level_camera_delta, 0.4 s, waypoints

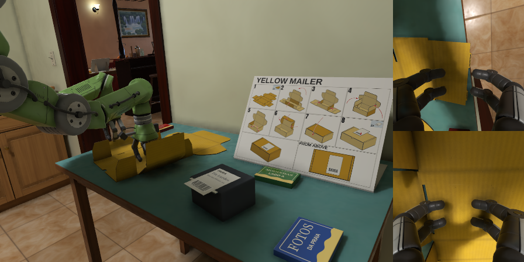R -199 387 914, 0 100 1, -61 0 79, 44, tips 18 -30 131, 18 30 131, -18 30 131, -18 -31 131. L -383 372 1159, 8 99 -12, -60 14 79, 44, tips 18 30 131, 18 -30 130, -18 -30 130, -18 30 130. Base. Camera 388, -2 29 96, 100 8 0

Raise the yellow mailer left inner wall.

R500508497499500500504t500500500i500503502m500500500r500500502 L507513493501500500499t500500499i500500500m500500500r500500500 B500500500
